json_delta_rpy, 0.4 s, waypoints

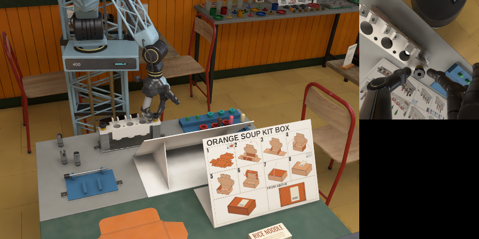R 477 298 932, 2 -1 -100, -77 64 -2, 38, tips 0 -32 176, 30 124 157, 0 30 178, -30 123 159. Base. Camera 1815 248 1786, -83 10 -55, 9 99 3

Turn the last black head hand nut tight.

{"arm": {"position": {"x": 0.6, "y": -0.5, "z": 0.0}, "rotation": {"roll": -0.5, "pitch": 0.6, "yaw": 45.9}, "grip": 0.23, "thumb": {"thumb_x": 0.0, "thumb_y": 2.0, "thumb_z": 0.0}, "index": {"index_x": 0.0, "index_y": -0.3, "index_z": 0.2}, "middle": {"middle_x": 0.0, "middle_y": -2.0, "middle_z": 0.0}, "ring": {"ring_x": 0.0, "ring_y": 2.5, "ring_z": -2.4}}, "base": {"forward": 0.1, "left": 0.0, "turn_left": 0.0}}
